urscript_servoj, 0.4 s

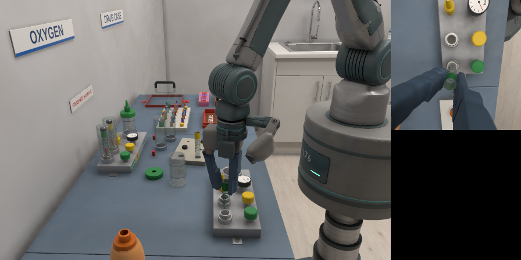R joints -20 34 113 0 32 -35, 498 169 130, 0 0 -100, -82 58 0, 18. Torso joints 238. Base. Camera 722 763 549, -22 -89 -40, -97 24 -2
servoj([-0.3482, 0.6020, 1.9795, -0.0073, 0.5605, -0.6030])
rq_move(204)
set_torso([0.238])
set_base([0.000, 0.000, 0.0000])

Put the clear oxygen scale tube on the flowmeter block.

servoj([-0.3482, 0.6033, 1.9780, -0.0080, 0.5615, -0.6025])
rq_move(176)
set_base([0.000, 0.000, 0.0003])
